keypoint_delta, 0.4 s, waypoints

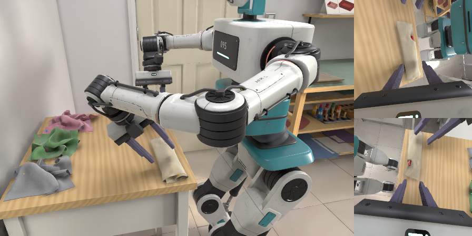R -73 384 854, 8 93 -36, -98 0 -22, 43. L -47 404 654, 49 82 31, 81 -56 18, 63. Base. Camera 1270, 0 41 91, 100 0 0

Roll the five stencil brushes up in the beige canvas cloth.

R500500500 L522464512454540502445503499 B500500500
